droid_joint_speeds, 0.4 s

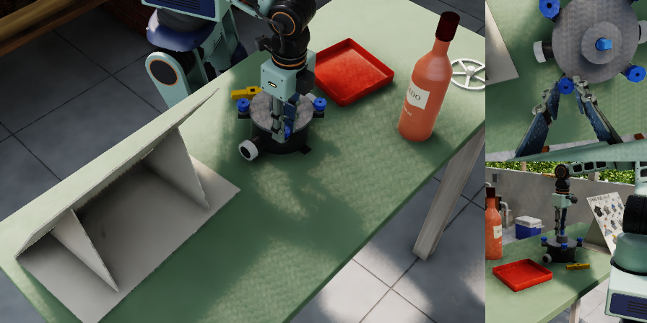R joints 95 64 76 94 -64 75 -169, 369 -409 105, 1 -1 -100, 32 95 0, 25. Torso joints 430. Camera 590 -1219 992, -23 60 -77, 93 36 0

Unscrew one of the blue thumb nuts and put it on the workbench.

[0.00, -0.06, -0.05, 0.01, 0.07, -0.06, 0.66, 0.74, -0.002]
